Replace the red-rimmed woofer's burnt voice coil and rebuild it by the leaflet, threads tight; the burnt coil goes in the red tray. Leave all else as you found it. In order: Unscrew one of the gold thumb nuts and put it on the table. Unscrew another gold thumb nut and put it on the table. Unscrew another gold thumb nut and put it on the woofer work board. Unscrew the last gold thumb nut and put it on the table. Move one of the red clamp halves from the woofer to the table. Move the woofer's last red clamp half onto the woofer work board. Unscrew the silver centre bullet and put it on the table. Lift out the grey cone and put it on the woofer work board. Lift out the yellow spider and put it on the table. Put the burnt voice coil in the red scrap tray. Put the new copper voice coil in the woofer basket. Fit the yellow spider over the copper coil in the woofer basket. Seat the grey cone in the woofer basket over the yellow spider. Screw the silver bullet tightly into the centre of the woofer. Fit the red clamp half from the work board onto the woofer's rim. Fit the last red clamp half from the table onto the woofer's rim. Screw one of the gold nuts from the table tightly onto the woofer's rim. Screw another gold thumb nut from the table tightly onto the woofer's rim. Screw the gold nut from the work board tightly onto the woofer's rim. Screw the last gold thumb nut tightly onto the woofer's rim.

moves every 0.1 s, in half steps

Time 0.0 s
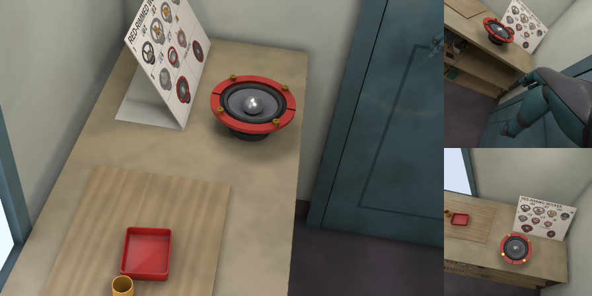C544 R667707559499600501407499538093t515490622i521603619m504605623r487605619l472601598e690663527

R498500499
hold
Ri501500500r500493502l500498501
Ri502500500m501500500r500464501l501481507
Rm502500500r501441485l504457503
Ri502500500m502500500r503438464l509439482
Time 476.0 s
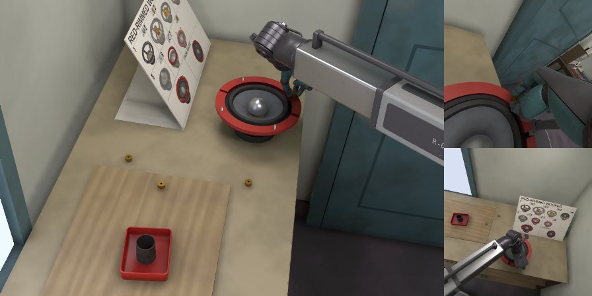C544 R565733550499600501591501541008t515536621i523560622m505558622r492529564l483531556e558680516

R498500504499610497500t504517492i498490497m500494497
R498500504499578497500t501508497i499495499m500497499r500500499
R499498502498534499500t500499500i500499500m501500500r500500501l501500500
R499498502498508499500i500501500m500501500r499500500l499500500
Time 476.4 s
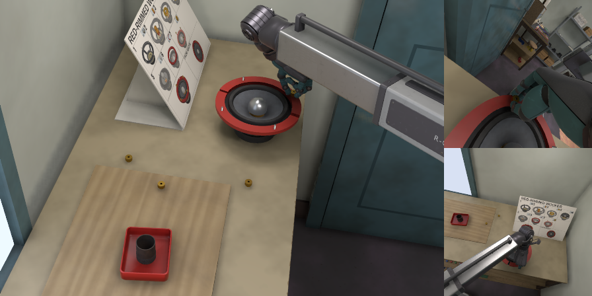C544 R565733551500600501599500486009t515536621i524561623m505559622r493529565l483531556e553681531

R499500502t501499500r500500499l499500500
Rt501499500i500501500m500501500r500500499l500500501
Rt500498500i500502500m500501500l501500500
Rt500496500i500505500m500503500
Rt500497500i500504500m500504500
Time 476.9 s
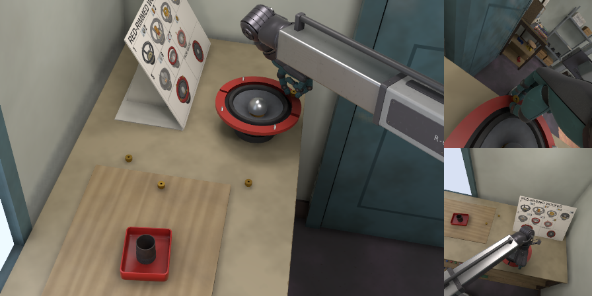C544 R565733551500600500599500486015t515533621i524563623m505561622r492529565l483531556e552681531

Ri500501500
Rt500499500i500499499r500500501l500500502
Rt500498500i500500499m501501500r499501505l500499505
Ri500501500m501502501r499501506l499500507
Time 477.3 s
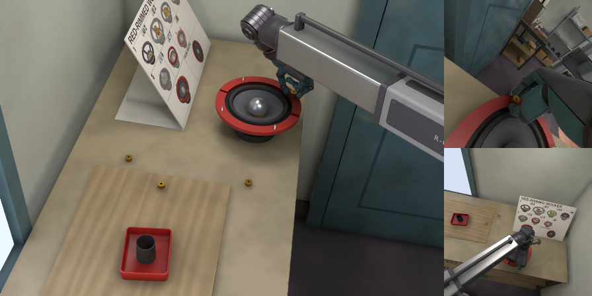C544 R565733551500600500599500486019t515530621i524564622m505565622r492529566l483531558e552681531

R498500499500468500500t500498501l499501510
R498500499499422502500r500500506
R499498497500396500500i500501500r500500505
R500496496500388500500r500500504
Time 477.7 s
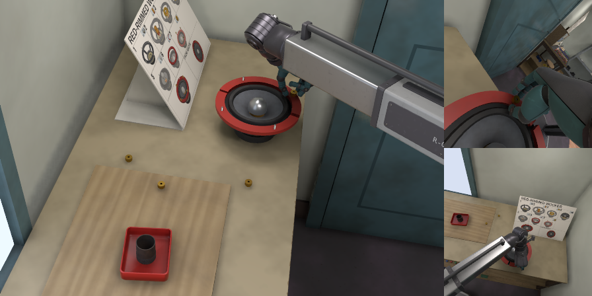C544 R565733551500600499597501523022t515528622i524566623m506566623r492530573l482531566e556680519

R501496498500388500500r500501503l500501502
R501498498500388500500l500501502
R501498498502388501500r499501502l500501503
R501498498501390503500
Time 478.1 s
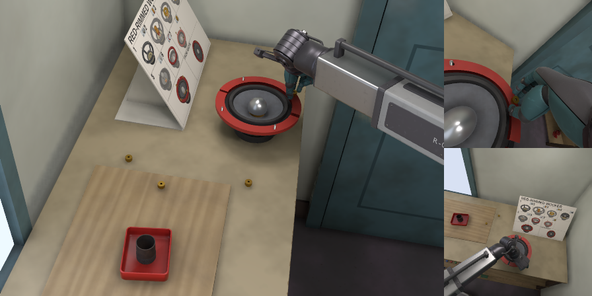C544 R565733551501600499539501592023t515528622i524567623m506566623r492531577l481533569e573680505

R501498498499390502500
R500498500501392503500l501500501
R500498500501394503500
R502496501501394503500
